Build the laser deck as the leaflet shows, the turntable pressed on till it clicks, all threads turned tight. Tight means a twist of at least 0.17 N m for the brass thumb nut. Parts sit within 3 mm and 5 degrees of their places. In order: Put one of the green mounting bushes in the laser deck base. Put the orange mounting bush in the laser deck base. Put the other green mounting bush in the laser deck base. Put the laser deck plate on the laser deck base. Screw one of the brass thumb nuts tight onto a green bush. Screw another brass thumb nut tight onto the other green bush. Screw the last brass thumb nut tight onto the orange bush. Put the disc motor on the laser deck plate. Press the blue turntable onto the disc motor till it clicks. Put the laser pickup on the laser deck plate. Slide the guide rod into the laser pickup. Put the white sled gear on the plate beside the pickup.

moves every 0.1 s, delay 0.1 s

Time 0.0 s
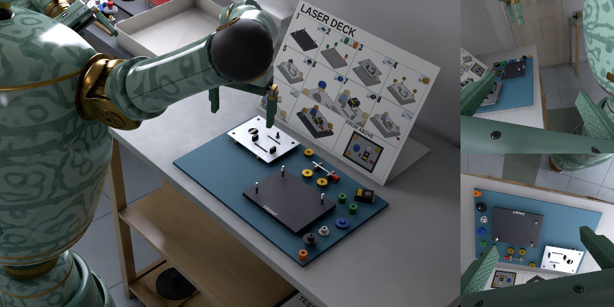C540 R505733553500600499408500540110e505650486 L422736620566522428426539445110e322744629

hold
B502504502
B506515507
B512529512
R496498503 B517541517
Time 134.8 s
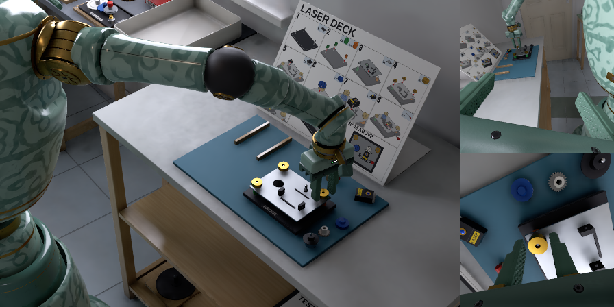C540 R550789555500600500422500437033e499689529 L385736650573522435433539437110e285743648

R500499499500441500500
R499499500500441500500
R499500500500441501500
R500500499500445501500
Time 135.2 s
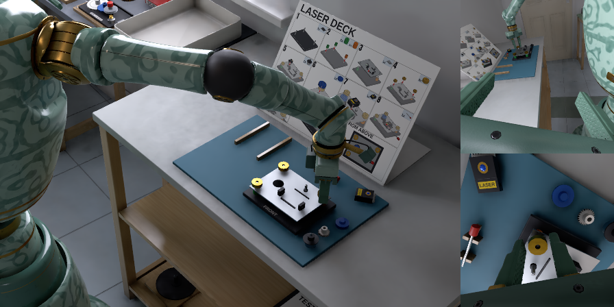C540 R550789555500600500500500400033e499690528 L385736650573522435433539437110e285743648

R500500499500467500500
R500499500500489500500
hold
hold
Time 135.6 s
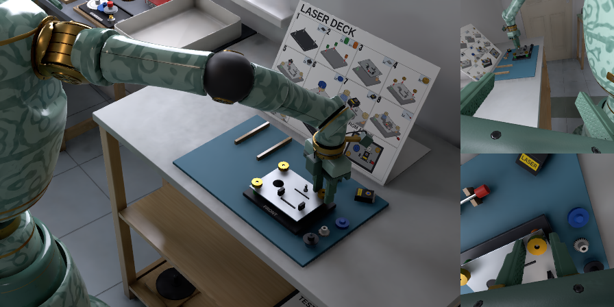C540 R550789555499600500551500414033e499691528 L385736650573522435433539437110e285743648

R500500500500525499467
R500500500500550499500
R499499500500558500500
R499499500500559500500
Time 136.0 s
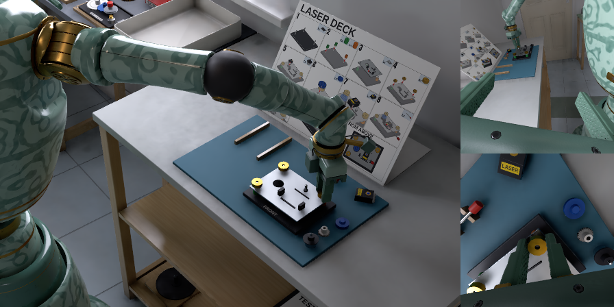C540 R551789555500600500505500400024e499690528 L385736650573522435433539437110e285743648

R499499500500558500500
R499499500500559500500
R500499501500559499500
R500499501500559499500
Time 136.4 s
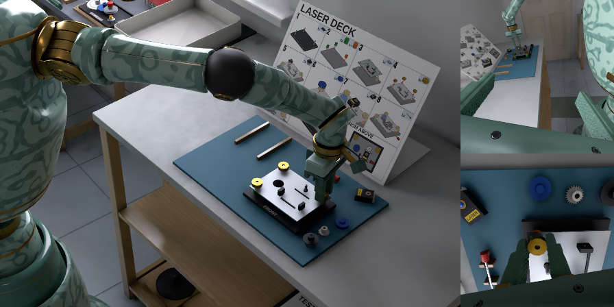C540 R550789555499600500433500426024e499690529 L385736650573522435433539437110e285743648

R500499501500558500500
R500499501500559500500
R500499501500559499500
R501499501500559499500
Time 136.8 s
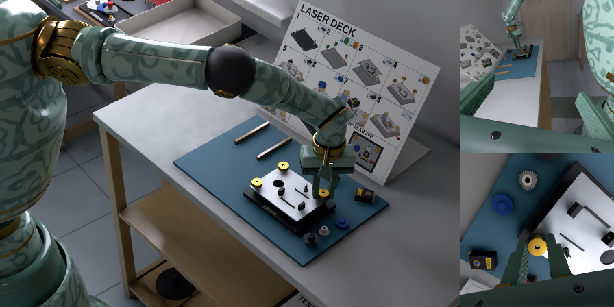C540 R550789555499600500400499505024e500689530 L385736650573522435433539437110e285743648

R501499502500559499500
R501499502500559499500
R501499502500559499500
R501499501500559499500
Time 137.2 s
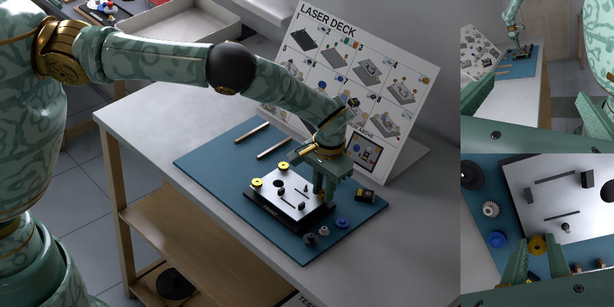C540 R550789555499600500442499582024e500688531 L385736650573522435433539437110e285743648

R502499501500558499500
R502499501500559499500
R502499501500559499500
R502499501499558499500
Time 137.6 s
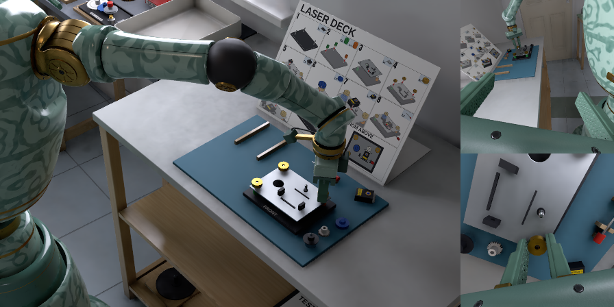C540 R550790555499600500528500596024e500687533 L384736650573522436433539437110e285743648

R502499501499558499500
R502499501500559499500
R501499501500559499500
R501498501500559499500
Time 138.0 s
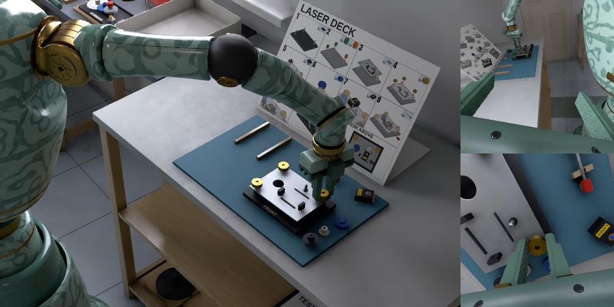C540 R550790555499600500592501539024e501686535 L385736650573522436433539437110e285743648

R501498501500559499500
R501498501500551499510
R501498501500510499509
R500499500500468500500
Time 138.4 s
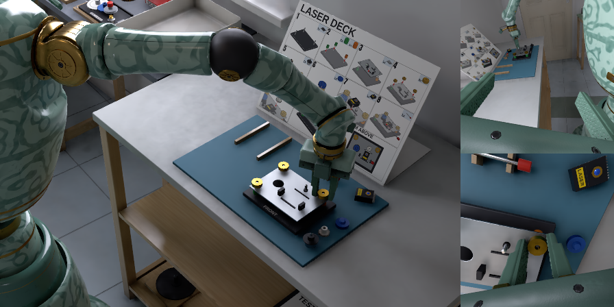C540 R550789555499600500590501457034e501684537 L385736650573522436433539437110e285743648

R500500499500448500500
R500500499500445500500
R499500499500445500500
R499500499500444500500
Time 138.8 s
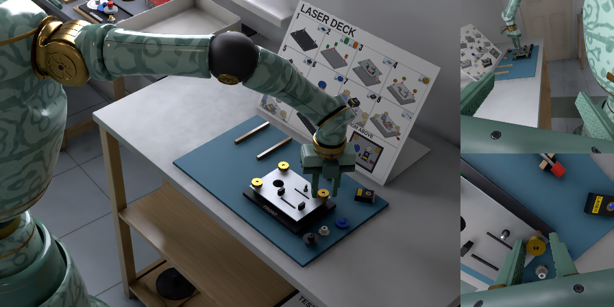C540 R550789555499600500598501519033e501685535 L385736650573522436433539437110e285743648

R500500500500444500500
R500500500500445500500
R500499499500445500500
R499499499500445500500
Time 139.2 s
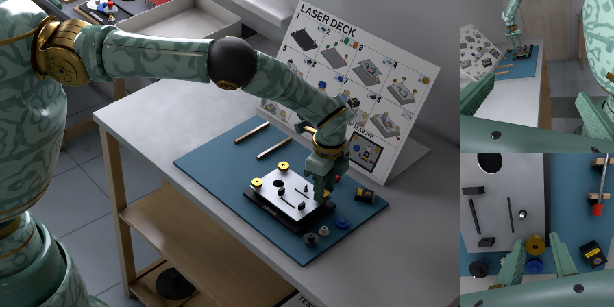C540 R550789555500600500551500586033e500687533 L385736650573522435433539437110e285743648

R499500500500445500500
R500500500500444500500
R500500499500444500500
R499500499500445500500
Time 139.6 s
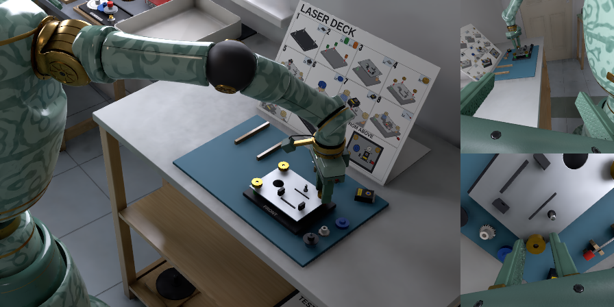C540 R550789555500600500469499595033e500688531 L385736650573522435433539437110e285743648

R499500499500445500500
R500500499499444500500
R500499500500444500500
R500499500500445500500
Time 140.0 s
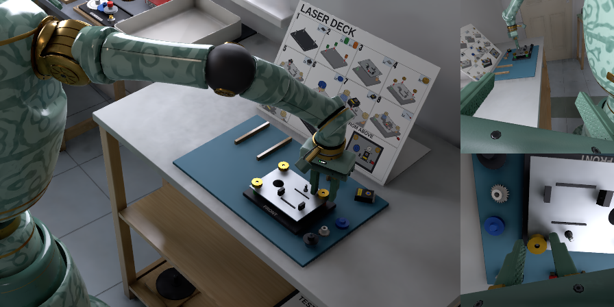C540 R550789555500600500408500540033e500689530 L385736650573522435433539437110e285743648

R500499499500445500500
R499500500500445500500
R500500500500445500500
R500500500500449500500
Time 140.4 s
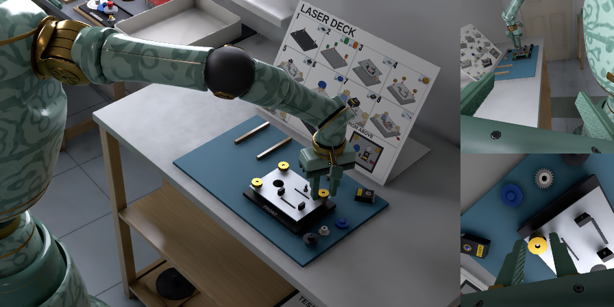C540 R550789555500600500409500458033e499689529 L385736650573522435433539437110e285743648

R500499499500468500500
hold
R500499500500499500500
R500500500500500500500
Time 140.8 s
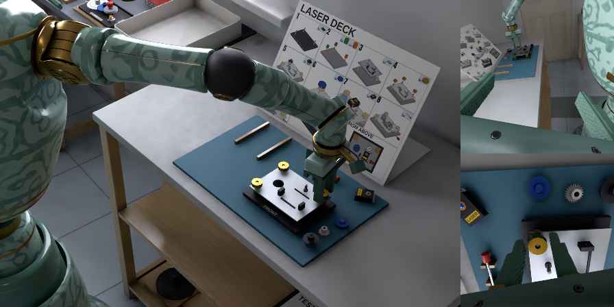C540 R550789555499600500440500420033e499690529 L385736650573522435433539437110e285743648

hold
R500500500500504500467
R499499500500524500500
R500499501500546500500
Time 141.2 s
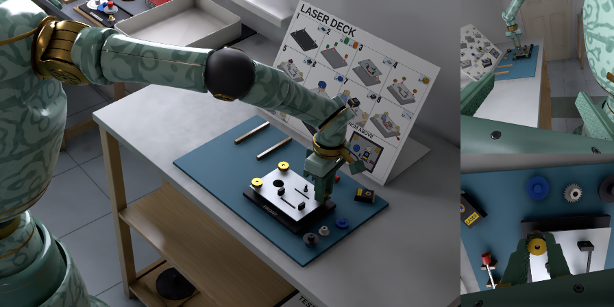C540 R550789555499600500434500424022e499690529 L385736650573522435433539437110e285743648

R500499501500555500500
R500499501500556499500
R500499501500549499500
R500499501500541500500
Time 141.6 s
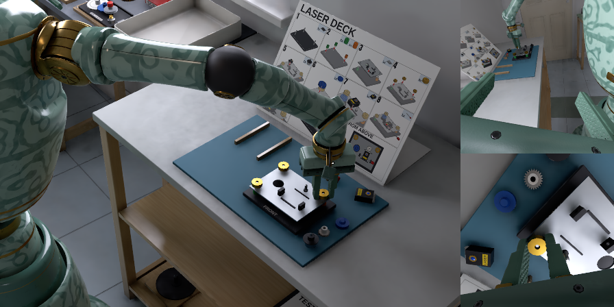C540 R550790555499600500400499503022e500689530 L385736650573522435433539437110e285743648

R501499501500537500500
R501499501500537499500
R501499501500537499500
R501499501501537499500
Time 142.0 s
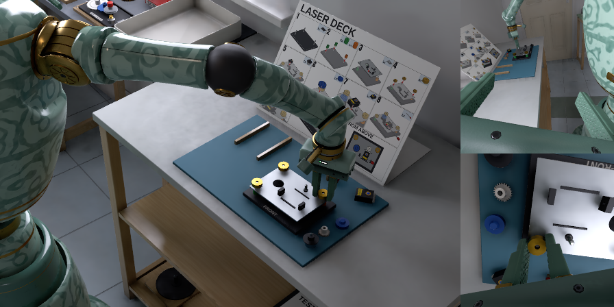C540 R550790555499600500413499549022e500689531 L385736650573522436433539437110e285743648

R501499501501537499500
R501499501500536499500
R501499501500537499500
R501499501500537499500
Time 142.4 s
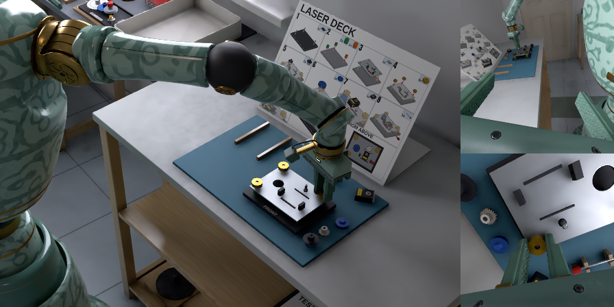C540 R550790555499600500452500588022e500688531 L385736650573522436433539437110e285743648

R501499501500537499500
R501499501500536499500
R501499501500536499500
R501499501500537499500
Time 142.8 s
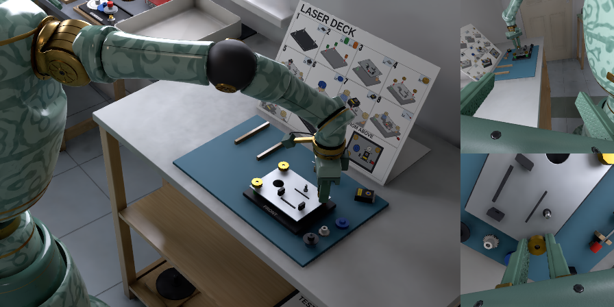C540 R550790555499600500513500599022e500687532 L385736650573522436433539437110e285743648

R501499501500537499500
R501499501500537499500
R501499501500537499500
R501499501500536500500
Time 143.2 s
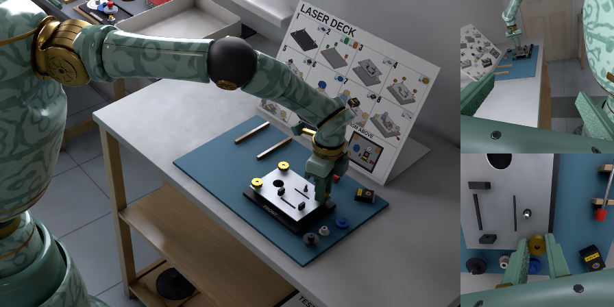C540 R550790555499600500558500581022e500687533 L385736650573522436433539437110e285743648

R501498501500537500500
R501498501500537499500
R501498501500537499500
R501498501500535500500
